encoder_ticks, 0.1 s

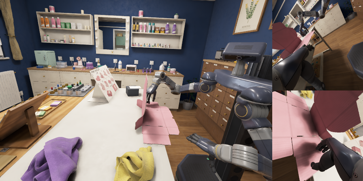R joints 47 72 -56 90 76 -87 -12, 534 -196 832, -1 -1 -100, 71 70 -1, 50, tips 15 14 125, 21 76 125, 4 80 125, -12 80 122, -27 79 109. L joints 97 44 -64 107 104 -105 -64, 321 285 757, 9 -30 -95, -26 91 -31, 96, tips 15 37 106, 21 -129 107, 4 -131 108, -13 -131 105, -31 -124 85. Torso joints 360. Base. Camera 667 796 1251, 0 -95 -32, -100 -1 5
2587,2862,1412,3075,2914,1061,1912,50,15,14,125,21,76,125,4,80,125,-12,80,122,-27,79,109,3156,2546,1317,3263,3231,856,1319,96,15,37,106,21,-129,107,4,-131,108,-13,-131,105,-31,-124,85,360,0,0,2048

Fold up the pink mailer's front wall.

2563,2861,1417,3069,2954,1047,1845,38,15,22,125,21,72,125,4,75,125,-12,75,122,-28,75,109,3208,2438,1252,3326,3191,853,1319,96,15,37,106,21,-129,107,5,-131,108,-13,-131,105,-30,-124,84,360,0,0,2048
